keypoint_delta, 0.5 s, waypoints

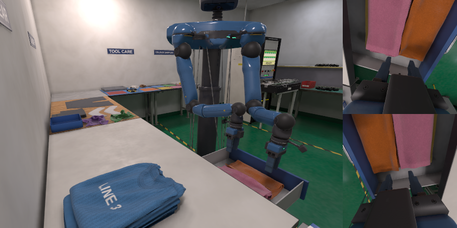R 334 469 868, -8 100 -6, -81 -10 -58, 46. L 459 475 694, -11 99 -4, 79 11 60, 49. Base. Camera 1278, 0 29 96, 100 1 0

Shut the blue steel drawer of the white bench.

R470467512499504502494490459 L542492531451501524469484478 B500500500
